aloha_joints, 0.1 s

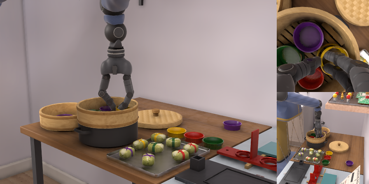R joints 114 49 -123 126 -69 4 -156, 612 -282 125, 0 0 -100, 75 -66 0, 3, tips 0 -13 176, 15 12 178, -15 12 178. Torso joints 668. Base. Camera -120 -1376 471, 59 78 -22, 80 -60 -1
[1.991, 0.859, -2.152, 2.193, -1.212, 0.068, -2.725, 0.02, 0.000, -0.013, 0.176, 0.015, 0.012, 0.178, -0.015, 0.012, 0.178, 0.668, 0.000, 0.000, 0.000]

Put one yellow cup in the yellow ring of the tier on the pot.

[1.977, 0.855, -2.159, 2.192, -1.201, 0.048, -2.723, 0.00, 0.000, -0.005, 0.173, 0.015, 0.003, 0.174, -0.015, 0.004, 0.174, 0.668, 0.000, 0.000, 0.000]
